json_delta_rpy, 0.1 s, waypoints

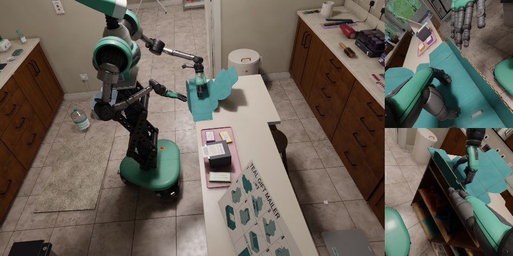R 256 -86 915, -5 -3 -100, 87 49 -6, 30, tips 56 104 74, 26 143 97, 4 154 101, -17 141 102, -39 120 88. L 447 45 897, 1 -1 -100, -1 100 -1, 63, tips 16 -7 124, 24 -85 125, 6 -84 125, -10 -41 65, -21 -40 58. Base. Camera 409 -1493 2007, -2 73 -68, 100 -5 -8

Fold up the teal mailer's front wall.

{"right": {"position": {"x": 1.6, "y": -0.6, "z": -1.1}, "rotation": {"roll": 0.0, "pitch": 0.2, "yaw": 0.0}, "index": {"index_x": -0.1, "index_y": 0.1, "index_z": -0.1}, "middle": {"middle_x": 0.0, "middle_y": -0.5, "middle_z": 0.7}, "ring": {"ring_x": 0.1, "ring_y": 4.1, "ring_z": -5.6}, "little": {"little_x": -1.0, "little_y": 2.4, "little_z": -3.5}}, "left": {"position": {"x": -2.3, "y": 2.2, "z": -14.0}, "rotation": {"roll": 0.5, "pitch": 0.5, "yaw": -0.4}, "grip": 0.63, "thumb": {"thumb_x": -1.6, "thumb_y": -2.8, "thumb_z": 0.2}, "index": {"index_x": 0.2, "index_y": -0.1, "index_z": 0.3}, "middle": {"middle_x": 0.2, "middle_y": -0.9, "middle_z": 0.5}, "ring": {"ring_x": 0.0, "ring_y": 0.0, "ring_z": 0.1}, "little": {"little_x": -0.5, "little_y": -0.1, "little_z": -0.8}}, "base": {"forward": -0.2, "left": -0.4, "turn_left": 0.0}}
